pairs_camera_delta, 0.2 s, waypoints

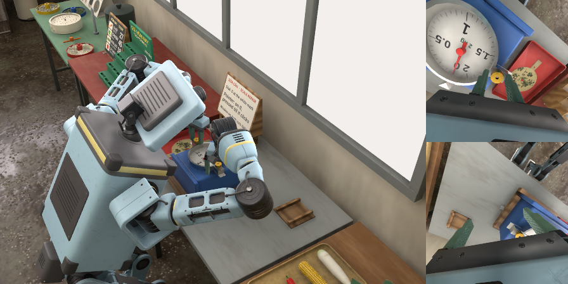R 40 116 1696, 1 78 62, -97 -15 21, 110. L -68 -12 1940, 2 78 62, -76 -39 52, 36. Base. Camera 1397, -2 -78 -62

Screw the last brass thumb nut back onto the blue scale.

R: position x=+0 y=+0 z=+0 | L: position x=+0 y=+0 z=+0 rotation rx=-0.7 ry=-27.2 rz=-21.5 grip=-36 | base forward=+0 left=+0 turn_left=+0.0
